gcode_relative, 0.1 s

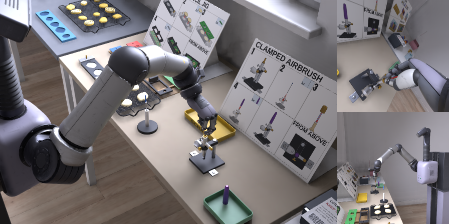R 519 -219 140, 0 0 -100, 1 -100 0, 0, tips 14 32 104, 19 43 104, 5 47 105, -8 36 47. Base. Camera -240 -892 972, 53 59 -61, 74 -68 -1

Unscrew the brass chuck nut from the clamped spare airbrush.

G91 G1 X-0.2 Y0.1 Z0.6 A0.0 B0.0 C5.3 S0.0
M100 (index) -0.1 1.1 0.7
